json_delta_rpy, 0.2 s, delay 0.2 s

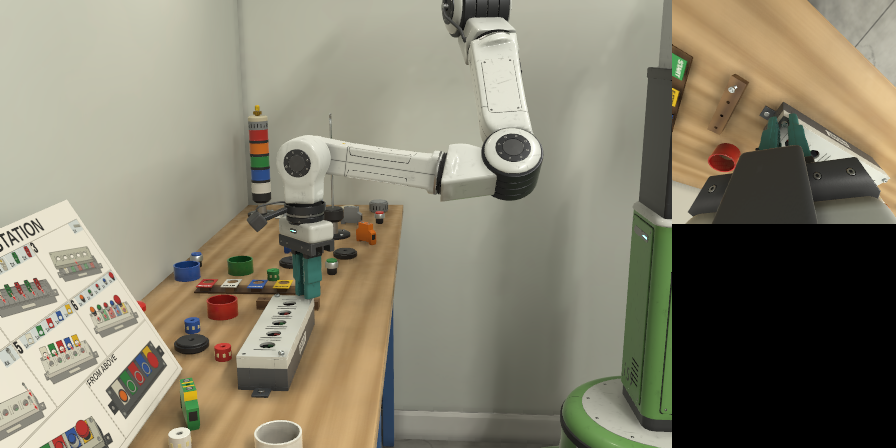R 628 303 66, 0 0 -100, -70 71 0, 16. Base. Camera 435 1451 459, 12 -97 -23, -99 -12 -3

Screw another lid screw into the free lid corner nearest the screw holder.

{"arm": {"position": {"x": -0.1, "y": 0.6, "z": 0.0}, "rotation": {"roll": -0.1, "pitch": 0.0, "yaw": 22.9}}}
